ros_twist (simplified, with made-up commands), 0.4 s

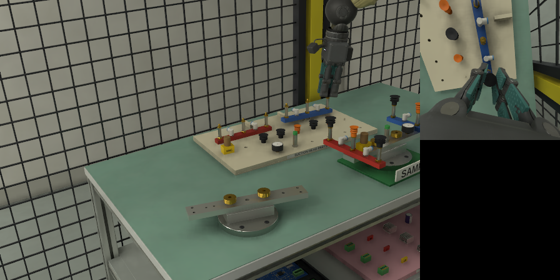R 799 -399 92, 11 7 -99, 56 -83 1, 20. Base. Camera 298 936 570, 53 -75 -41, -83 -55 -7

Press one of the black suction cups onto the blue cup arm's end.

twist: {linear: {x: -0.001, y: 0.001, z: 0.009}, angular: {x: 0.01, y: 0.01, z: 0.00}}
gripper: {position: 0.000}
cmd_vel: {linear: {x: 0.000, y: 0.000}, angular: {z: 0.000}}
